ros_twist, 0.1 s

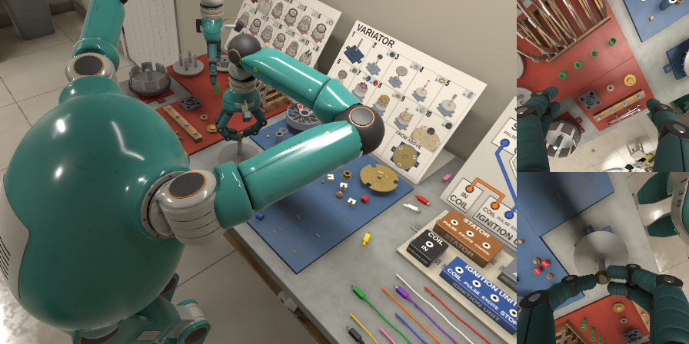R 335 -3 978, -4 2 -100, -92 40 4, 12, tips 0 -16 129, 12 13 131, -12 13 131. L 417 244 1030, -1 0 -100, -55 -83 0, 122, tips 0 70 146, 12 -69 147, -12 -69 147. Base. Camera -118 -645 1644, 44 55 -71, 80 -60 4

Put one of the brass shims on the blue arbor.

right_twist: {linear: {x: 0.001, y: 0.000, z: -0.061}, angular: {x: 0.00, y: 0.00, z: 0.00}}
right_gripper: {position: 0.000}
right_thumb: {thumb_x: 0.000, thumb_y: 0.000, thumb_z: 0.000}
right_index: {index_x: 0.000, index_y: 0.000, index_z: 0.000}
right_middle: {middle_x: 0.000, middle_y: 0.000, middle_z: 0.000}
left_twist: {linear: {x: 0.000, y: 0.000, z: 0.000}, angular: {x: 0.00, y: 0.00, z: 0.00}}
left_gripper: {position: 0.122}
left_thumb: {thumb_x: 0.000, thumb_y: 0.000, thumb_z: 0.000}
left_index: {index_x: 0.000, index_y: 0.000, index_z: 0.000}
left_middle: {middle_x: 0.000, middle_y: 0.000, middle_z: 0.000}
cmd_vel: {linear: {x: 0.000, y: 0.000}, angular: {z: 0.00}}
